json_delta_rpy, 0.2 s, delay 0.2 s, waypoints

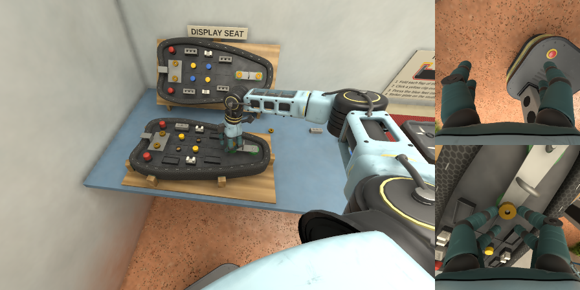R 504 -299 902, 0 8 -100, -100 7 0, 29, tips 19 -22 131, 19 23 131, -19 20 131, -19 -20 130. L 64 318 485, 0 0 -100, 48 -88 0, 112, tips 19 66 131, 19 -66 131, -19 -66 131, -19 66 131. Base. Head -29 50. Camera 120 -37 1453, 56 -31 -77, -48 -88 0

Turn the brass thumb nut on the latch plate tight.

{"right": {"position": {"x": -3.7, "y": -0.1, "z": 0.3}, "rotation": {"roll": 0.0, "pitch": 0.1, "yaw": 11.5}, "grip": 0.20, "thumb": {"thumb_x": 0.0, "thumb_y": 4.0, "thumb_z": 0.0}, "index": {"index_x": 0.0, "index_y": -4.0, "index_z": 0.0}, "middle": {"middle_x": 0.0, "middle_y": -1.9, "middle_z": 0.1}, "ring": {"ring_x": 0.0, "ring_y": 2.0, "ring_z": 0.0}}, "left": {"position": {"x": 0.4, "y": 0.2, "z": -0.1}, "rotation": {"roll": 0.0, "pitch": -0.1, "yaw": -0.8}}, "base": {"forward": 0.1, "left": 0.0, "turn_left": 0.0}, "head": {"pan": 0.2, "tilt": 0.0}}
